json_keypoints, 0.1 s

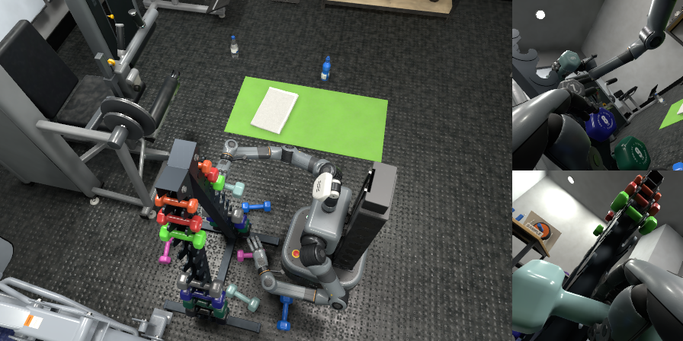R 584 39 650, -11 81 -58, -4 57 82, 19, tips 9 25 123, 25 59 123, 6 62 123, -14 43 56. L 352 187 356, 53 -57 -63, -41 47 -78, 96, tips 17 13 122, 29 -106 123, 6 -107 125, -18 -107 121. Base. Camera 69 760 2234, 21 -47 -86, -94 -35 -4
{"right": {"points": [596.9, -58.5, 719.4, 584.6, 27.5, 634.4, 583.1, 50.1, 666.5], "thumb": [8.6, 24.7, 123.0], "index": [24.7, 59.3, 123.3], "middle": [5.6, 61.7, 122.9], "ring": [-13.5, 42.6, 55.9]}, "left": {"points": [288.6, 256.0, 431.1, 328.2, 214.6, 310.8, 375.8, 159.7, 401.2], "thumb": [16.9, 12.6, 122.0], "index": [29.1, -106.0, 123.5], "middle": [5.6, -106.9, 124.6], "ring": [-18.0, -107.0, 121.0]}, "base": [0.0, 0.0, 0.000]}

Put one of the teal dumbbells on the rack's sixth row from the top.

{"right": {"points": [596.8, -34.9, 732.6, 576.0, 54.4, 654.2, 576.4, 68.2, 673.6], "thumb": [19.2, 57.4, 112.2], "index": [24.3, 51.6, 120.3], "middle": [5.6, 53.6, 118.4], "ring": [-13.4, 42.3, 56.1]}, "left": {"points": [287.5, 256.0, 432.2, 327.5, 214.5, 312.0, 374.8, 159.7, 402.6]}, "base": [0.0, 0.0, -0.001]}
